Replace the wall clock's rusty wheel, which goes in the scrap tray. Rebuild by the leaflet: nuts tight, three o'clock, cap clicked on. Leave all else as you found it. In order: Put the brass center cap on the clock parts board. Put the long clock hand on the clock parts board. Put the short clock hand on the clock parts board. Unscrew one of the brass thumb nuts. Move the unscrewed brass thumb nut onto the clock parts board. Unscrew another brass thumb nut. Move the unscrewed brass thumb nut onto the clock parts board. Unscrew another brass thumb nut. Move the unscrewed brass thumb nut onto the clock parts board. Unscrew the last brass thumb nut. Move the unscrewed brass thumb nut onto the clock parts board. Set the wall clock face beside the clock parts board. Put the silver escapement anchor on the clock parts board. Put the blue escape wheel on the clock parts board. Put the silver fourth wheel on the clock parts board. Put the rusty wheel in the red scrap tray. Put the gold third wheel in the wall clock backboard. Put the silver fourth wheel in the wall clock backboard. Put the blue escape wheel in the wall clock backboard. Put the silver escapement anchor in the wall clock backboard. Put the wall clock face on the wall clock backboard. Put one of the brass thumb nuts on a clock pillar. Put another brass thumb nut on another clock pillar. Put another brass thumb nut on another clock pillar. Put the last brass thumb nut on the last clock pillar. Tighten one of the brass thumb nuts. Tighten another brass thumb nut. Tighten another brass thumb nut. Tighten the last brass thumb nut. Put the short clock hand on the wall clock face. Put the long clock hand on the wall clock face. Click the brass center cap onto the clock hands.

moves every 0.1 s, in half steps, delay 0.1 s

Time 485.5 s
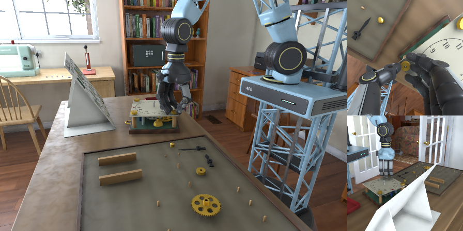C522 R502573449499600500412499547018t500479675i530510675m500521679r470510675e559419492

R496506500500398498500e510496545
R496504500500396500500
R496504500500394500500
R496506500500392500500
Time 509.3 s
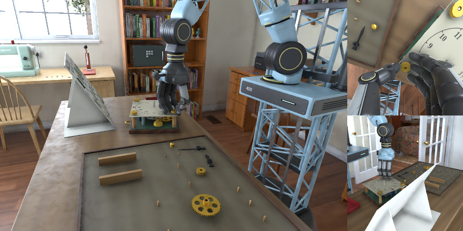C522 R502574449500600500429500570021t500478676i530517677m500522678r470517677e559419491

R496504500500396500500
R496504500500396500500e511496547
R496504500500396500500
R494504500500394498500
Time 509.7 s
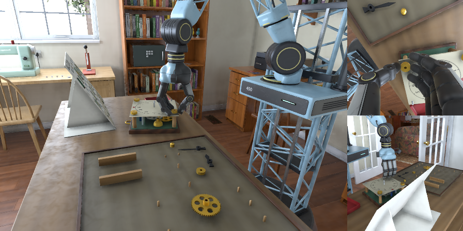C522 R502574449499600500400499495021t500478676i530517677m500522678r470517677e556421500

R494504500500394498500
R494504498498396500500e505502552
R496504498498396500500
R496504498500394500500m500494499
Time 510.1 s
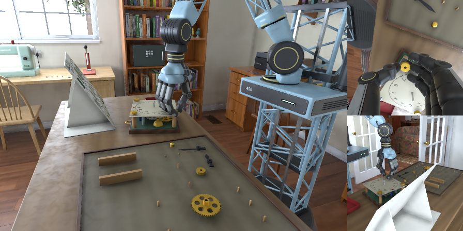C522 R502574449500600500423500436021t500477676i530517677m500522678r470517677e553423506

R494504498500392500500e501512558
R496504498500390500500
R494504498500390498500
R496506496500392498500e494524566
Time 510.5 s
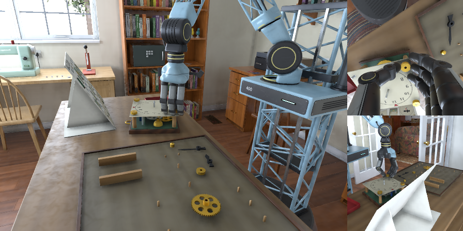C522 R502574450500600500498500400021t500478676i530517677m500523679r470517677e547430520

R496506496500394500500
R496506498498394500500i500499500m500493498r500499500
R498504496500394500500e492532566
R498506498500396500500
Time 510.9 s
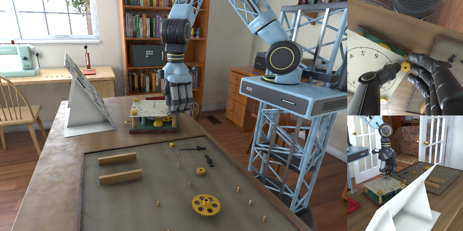C522 R502574450500600500559500419021t500478676i530516677m500523679r470516677e542436529

R498506498500398500500
R498504496500400500500e493538558
R498504496500414498500
R498506498500432498500
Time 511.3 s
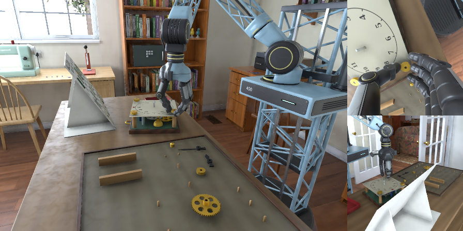C522 R502574450500600500599500483021t500478676i530516677m500523679r470516677e535449542

R500506498500460500500
R500504498
R500504498500498500500
hold
